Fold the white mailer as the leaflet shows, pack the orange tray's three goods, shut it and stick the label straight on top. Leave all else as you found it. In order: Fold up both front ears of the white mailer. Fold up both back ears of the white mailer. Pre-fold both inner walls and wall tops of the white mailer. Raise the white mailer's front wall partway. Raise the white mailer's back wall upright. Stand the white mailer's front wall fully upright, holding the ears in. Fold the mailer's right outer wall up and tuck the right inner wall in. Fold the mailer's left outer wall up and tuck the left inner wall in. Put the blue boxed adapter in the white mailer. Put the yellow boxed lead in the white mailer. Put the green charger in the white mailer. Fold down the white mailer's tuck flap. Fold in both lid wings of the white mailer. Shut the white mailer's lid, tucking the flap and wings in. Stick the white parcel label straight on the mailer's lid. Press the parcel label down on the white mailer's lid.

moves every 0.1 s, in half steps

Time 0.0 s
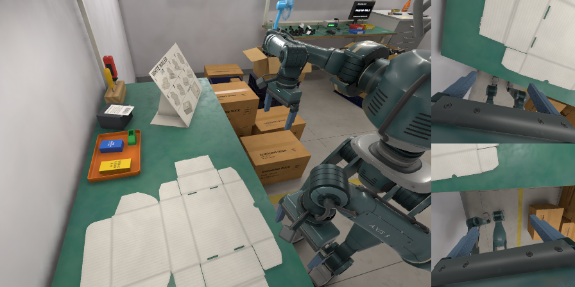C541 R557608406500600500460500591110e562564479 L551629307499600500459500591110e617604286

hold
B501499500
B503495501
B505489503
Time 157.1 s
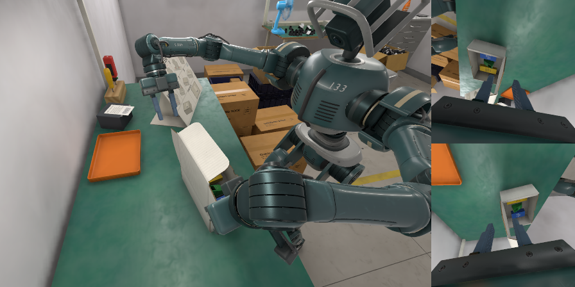C541 R465601395525587457589498546040e498570474 L507600311478586545411502454040e591572298

R504516491499500502500 L497516508e506498499
R509534480 L493534517499500502500e505508496
R514546473499500502500 L490544522
R515548471499500502460 L490548525499500502460
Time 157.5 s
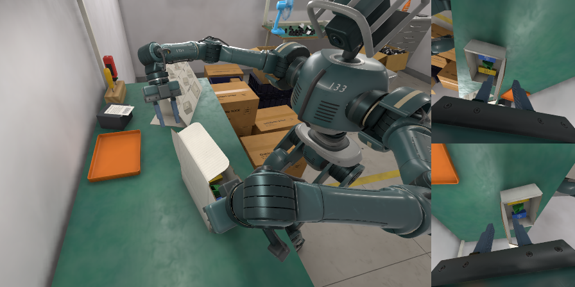C541 R467608391524587456589499546040e497573474 L505606314477587545411501454040e591573298

R510540478e499510497 L492540522
R507526486 L494526513
R503512492 L495514507
hold
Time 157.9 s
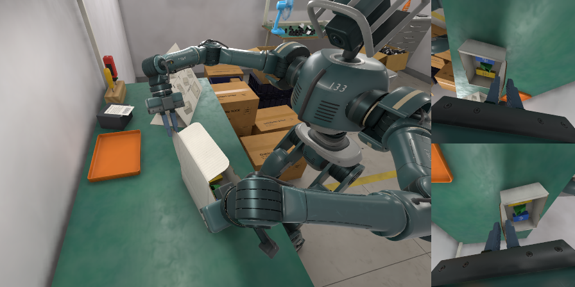C541 R468614388523587456589500546008e497575473 L504613317477587544411500454010e591576297

hold
R502500501500502500500 L502498501
R506500502500512500500 L505500503500490500500
R509500504499524502500 L508500506500476500500
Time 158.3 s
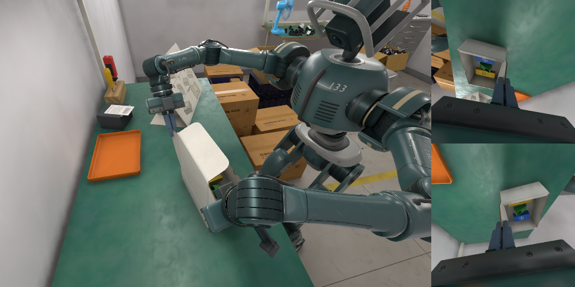C541 R469614388522587455590500543002e497575474 L504613317475587543413500451002e592576297

R515500506499540502500 L515500510500460500500
R523502506500554500500 L519500515501446498500
R527502504500566500500 L520500521501434498500
R530502502501572498500 L519502525499426497500
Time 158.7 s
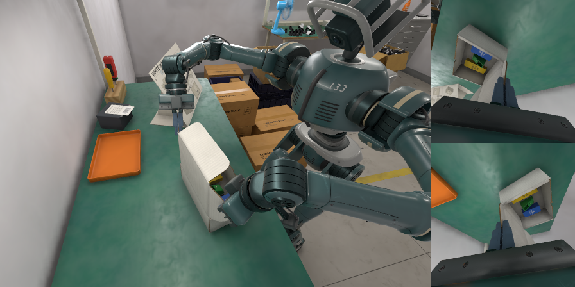C541 R473614389501587450600501504002e499573485 L508612320460586530439499421002e604575292

R532502496501576498500 L515502527499422497500
R533502491501578498500 L513502531501422496500
R530504484501580498500 L507502532501420496500
R528504481501580498500 L502502533501420496500e456464521
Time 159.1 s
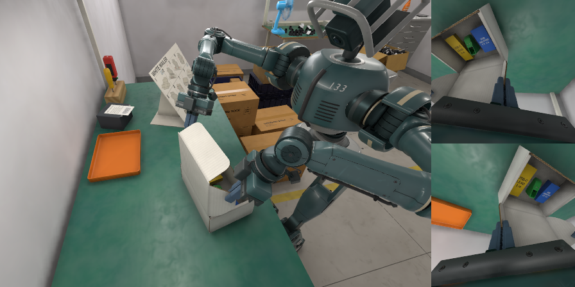C541 R480614387473586457585501447002e500566485 L510612327449586502494499400002e605569292

R525504478501576498500 L496502531501422498500e443462529
R522504476501574498500e498466416 L492502529501426498500e432468538
R514504476501564498500e501472418 L491502523501436498500e437476539
R510504478501552498500 L490500518501446498500
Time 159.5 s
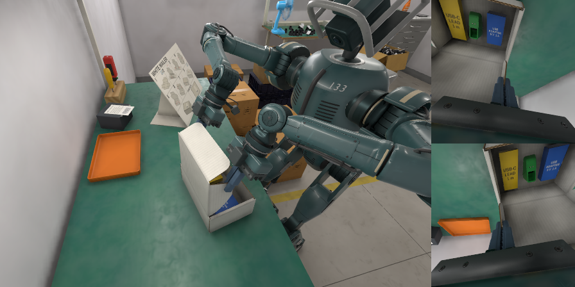C541 R485614382454586478544500410002e500559468 L509612334455586476547500412002e592562300

R506504485501536498500 L492500512501462498500
R503504492501520498500 L495500507501480498500
R497504505501486498500 L502502494501514498500
R492504519501452498514 L510502482501548498514
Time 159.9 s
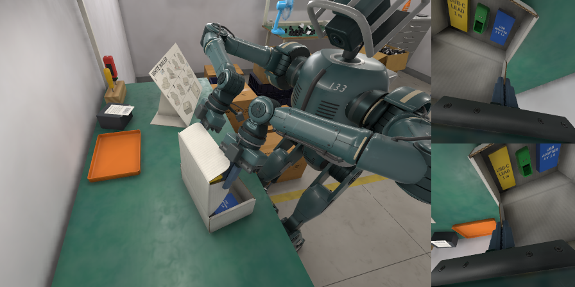C541 R485614381452586483534500406002e500558463 L508612335459586471557500418002e588561302

R486504524501430498500 L512502472503570499500
R479504527501418498500 L511502466503582499500
R476500525500420500500e506528582 L507498469502578501500
R477494518500434500500 L504494476500564500500
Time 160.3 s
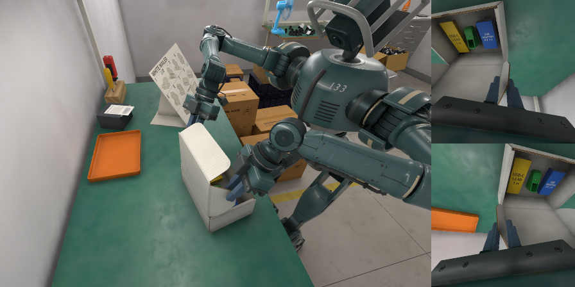C541 R482614386467587463575500434016e500564483 L510613329450587495511500401016e604568293

R486480520500456500500 L509480480500546500500e528504491
R498466523500476500540 L517466485500526500540e529490493
R501458527503474502540 L522458486497528501540
R494462530505454506540 L519462479493546500540
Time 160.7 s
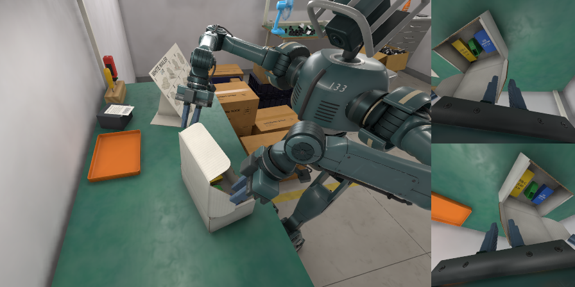C541 R480607391481587454593501463028e502565490 L514606325451587511476499403027e610567291

R482472519509434511540 L504474473486566500540
R474484502512420518540 L486486478479580502540
R470494487515410525540 L473494483472590502540
R469498478519406528540 L466498486466594501540
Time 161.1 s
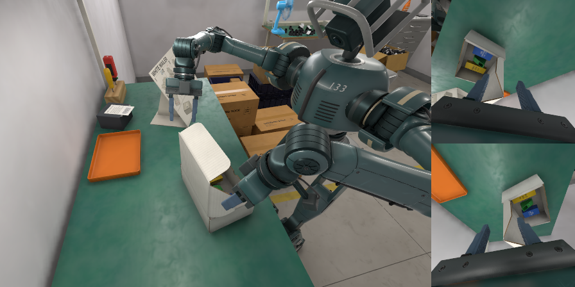C541 R475603393496589455597515521064e501567487 L512602320461589523427485433063e605569292

R473502472524406529540e485490417 L463500494465596498540
R482506466525406527535e491484408 L462504505466596493535
R494510459527406521500e497486398 L463510518468594490500
R504512459527410514500 L467514526473590486500
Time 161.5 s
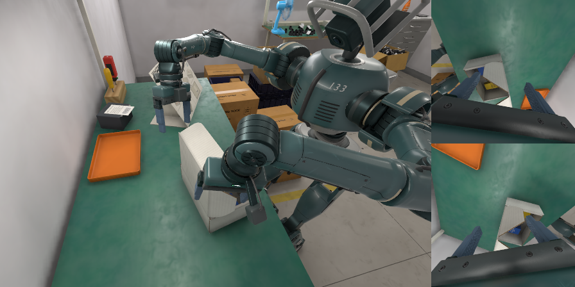C541 R471604385506596474554519582100e499564466 L504603321483597519402482503099e586566302

R512518462524418507500 L477518530481582485500
R516526467522428500500 L483524532490572483500
R513528475517444493500 L486528524497556483500
R503528482514462490500 L486528513501538484500
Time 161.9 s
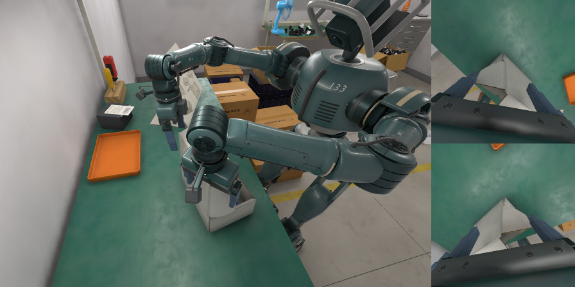C541 R474609378514599496503504600108e501566445 L499608327505599514417496555107e571567315

R498522492508480491500 L491520503501520488500
L497510501
R500500500
R500498500499500502500
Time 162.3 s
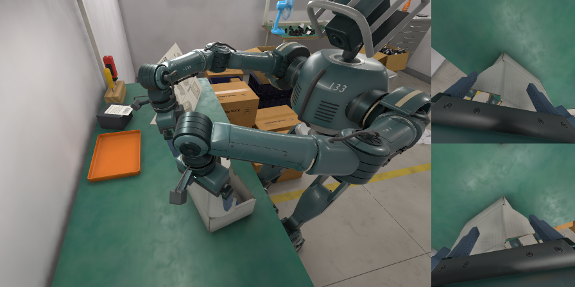C541 R474612377519598501494500600108e503567439 L498611328511598514422500563107e566569320

R498500499
hold
R507502497501502496500 L503500507504498498500
R519504494501506491500 L505502518508494496500
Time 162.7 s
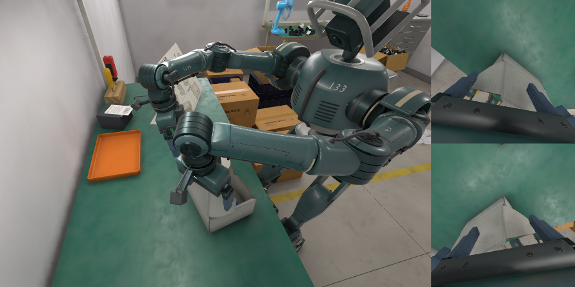C541 R474612377519598501494500600108e503568439 L499611328512598515422500562107e566569320

R523504492501512491500 L506504523509490494500
R517502493500514490500 L504502519507486493500
R516502491498514489500 L501502520509484494500
R516502487499514487490 L497502522512486494490
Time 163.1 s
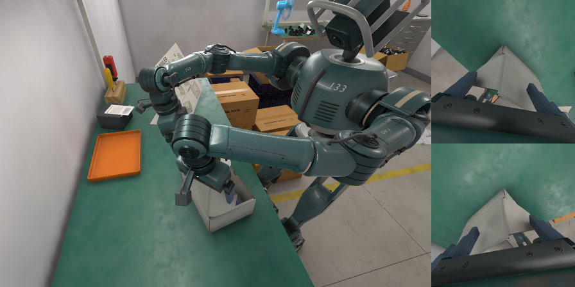C541 R478613375527596499504500600108e503569438 L499611333514596523416500554108e566570320

R515500486499516484500 L497502518513484492500
R511500488498522482483 L499502516516478491481
R510502490497524483500 L498502513515476493500
R510502490496520488500 L496502512512480494500
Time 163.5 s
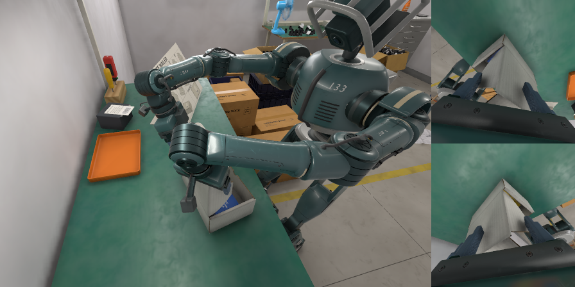C541 R481613373537593494517500598088e503571437 L499612336516593534410500543088e564572322

R507500493498514492500 L496500509507486497500
R503500495 L498498506503494499500
hold
hold
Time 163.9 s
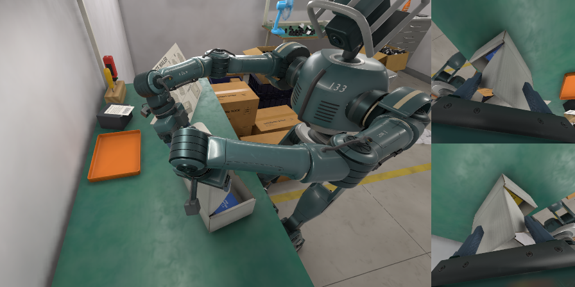C541 R482613371541591490525500597088e503572437 L499612337515591539406500535088e564573321

hold
hold
hold
R511504505495500511500 L510504507495502511500
R524506512488500521500 L523506513490504522500e555492431
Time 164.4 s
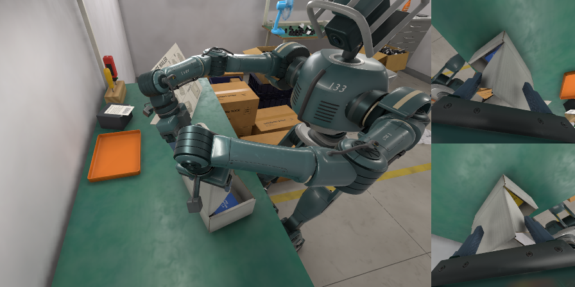C541 R483614372535593487525504597088e502572441 L500612338510593536407496537088e567573318

R530504516485502526496 L530506516487504525496
R532510517483504532500 L533512516486500531500
R531518519481506535500 L536518515484496537500
R532520520478506538496 L539520515483494542493
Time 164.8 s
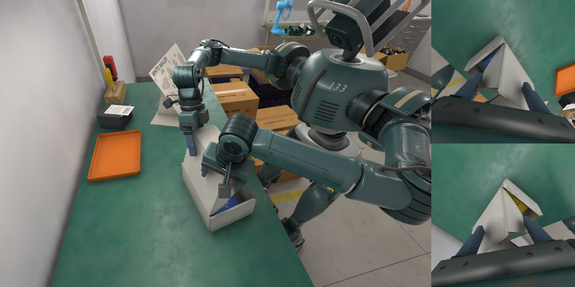C541 R490617376510596473525524594081e497571461 L507615341484596524410476537081e583572303

R536526522475508543500e501494586 L541528514481494545500
R536536525471508548496e505498584 L544538514479494551497
R535538524470508547500 L541540514482494551500
R530538520472508541500 L534538514484494547500
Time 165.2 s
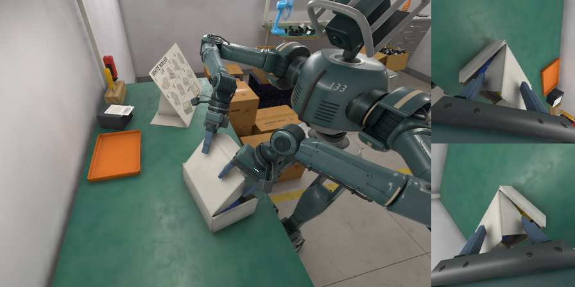C541 R497624381474585453517552584077e498571479 L516622344447585508423448538076e601575293

R521528512478504528497 L522528510489496534500
R513518506489498519513 L514520507492500519514
R504510512508492506500 L513510495491508499500
R500504522522488493527 L517504485492514480522
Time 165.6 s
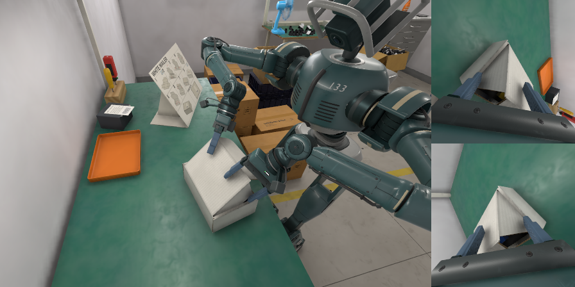C541 R499627384467580450509555583088e498574483 L519626344440580504429445544093e607579291

R505502521519494479500 L518500491505508472500
R512502518513504467517 L520500502519496469512
R517498514514510456500 L522498508526488462500
R519494511516514448500 L520494509531486456500
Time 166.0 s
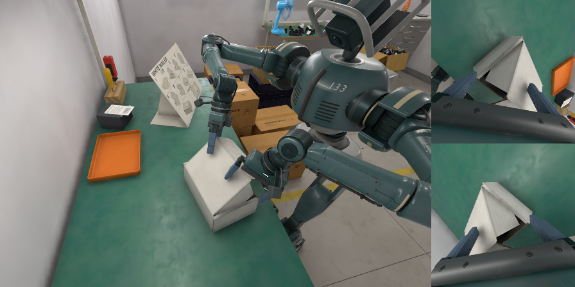C541 R502627388490591461525540588110e499572483 L524626344463591516415460533110e606576291

R518490505519514445500 L516490511534486451500e472492509
R517486500519512448500 L514486512530488453500e464492514
R513488499511506466500 L507490507518494471500
L502496504
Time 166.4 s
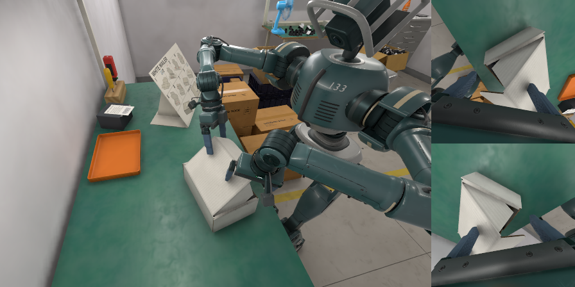C541 R505625388517594471541521589110e498573479 L526624346487594531405479521110e600575293

hold
hold
hold
hold
hold
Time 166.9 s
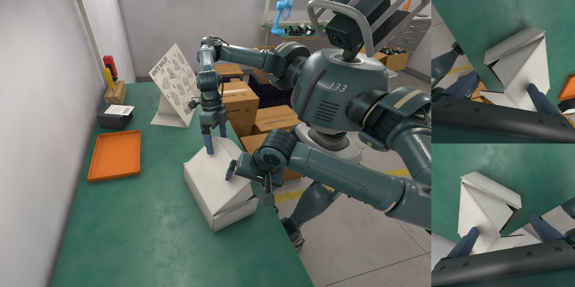C541 R505625388516594470541521589110e498573479 L526623346486594531405479521110e600575293

R497490501514502476500 L500490500511500474500
R498478499527502451500 L500478500523498450500
R502474494530506438500e495502433 L496474502528494442500
R506474492530514443486e497508437 L497476508529486444486
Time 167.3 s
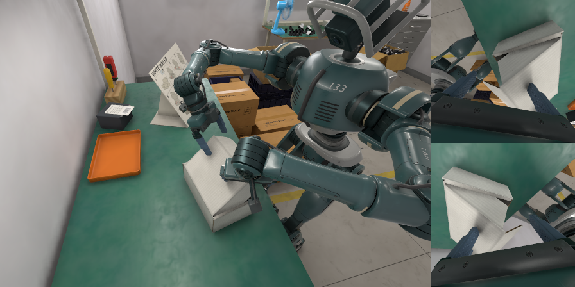C541 R505620388549586486546488588109e497574469 L526619346517587547402511517110e590576298

R510484485520532470500e499502473 L492486519512464465500
R513502477513550499480 L486502527491444489476
R513510475504560519500 L488510528481436506500
R507516476497558529489 L487514523477440518486e545476477
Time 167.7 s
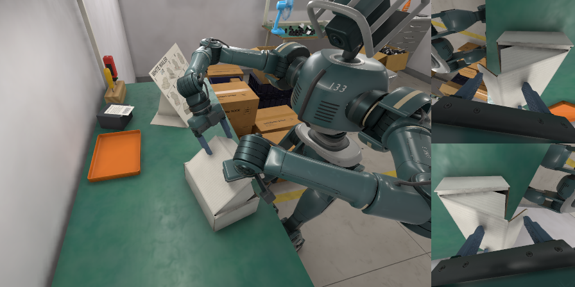C541 R507621383540588474576484563081e497572469 L523619351502588547404515475080e590575298

R503518482490544532500 L487518515479456527500e543476481
R501518488484526533492 L490520508483474532492e537482485
R498520492482516534500 L492520502484482533500e534490487
R497518493482512534490 L493516500484488533490e531496487
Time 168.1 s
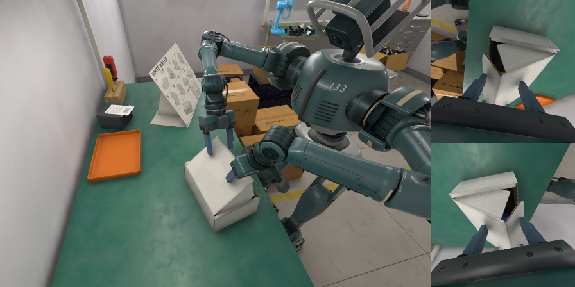C541 R508625380511590458587512547065e498567476 L521623353472590533411488456065e598570295

R493512495483508532500 L491512499486494531500
R491512496484504530488 L491510496486496531490
R489510495484500530500 L490510493484498530490
R492514497485498529500 L493512495485502529497
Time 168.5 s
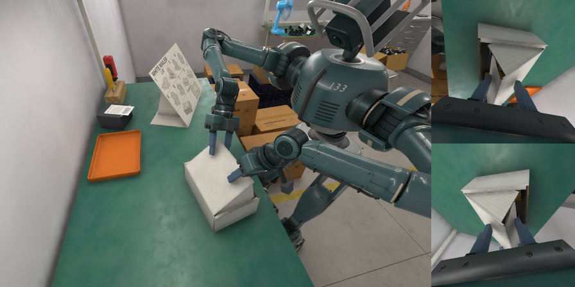C541 R506627379491585448584535542049e499566480 L519625353453585523417466456049e603571293

R496520499487500530500 L497518498485502529500
R501528503487500530500 L503526499485500529500
R505528503487500525500 L506528502487500525500
R507524505491500516509 L508524503490500518510
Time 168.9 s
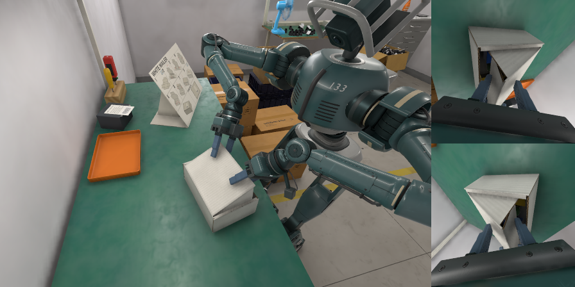C541 R507632379473574439573558537050e499571481 L520630353434574514427443462049e606576291

R508514506501500498500 L509512504499500497500
R510502507511500481513e502476497 L513502506510500478518e494478505
R510498507518500466500 L511496505517500465500e488468506
R513498506522500457500 L511496505521500459500e480476511
